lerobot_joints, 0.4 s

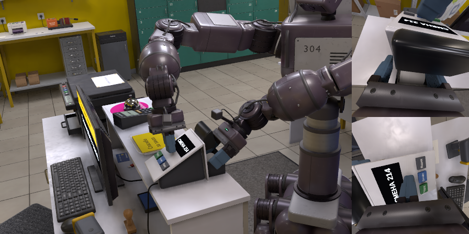R joints 88 69 -93 80 -71 61 -18, 694 -350 99, 18 18 -97, 67 -74 -1, 0. L joints 100 10 -102 74 39 -27 80, 633 -255 55, 54 -61 -58, -75 -66 0, 75. Torso joints 274. Camera 1548 104 585, -83 -42 -38, -42 91 -8
{"right_j1.pos": 88.4, "right_j2.pos": 68.8, "right_j3.pos": -92.6, "right_j4.pos": 79.5, "right_j5.pos": -71.3, "right_j6.pos": 60.9, "right_j7.pos": -17.9, "right_grip.pos": 0, "left_j1.pos": 100.1, "left_j2.pos": 10.4, "left_j3.pos": -102.0, "left_j4.pos": 74.0, "left_j5.pos": 39.1, "left_j6.pos": -27.4, "left_j7.pos": 80.5, "left_grip.pos": 80, "t1.pos": 274.1}

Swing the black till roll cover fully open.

{"right_j1.pos": 86.6, "right_j2.pos": 67.7, "right_j3.pos": -93.3, "right_j4.pos": 79.1, "right_j5.pos": -72.1, "right_j6.pos": 58.8, "right_j7.pos": -18.0, "right_grip.pos": 0, "left_j1.pos": 98.6, "left_j2.pos": 11.9, "left_j3.pos": -100.4, "left_j4.pos": 74.9, "left_j5.pos": 35.5, "left_j6.pos": -27.4, "left_j7.pos": 81.4, "left_grip.pos": 80, "t1.pos": 272.2}
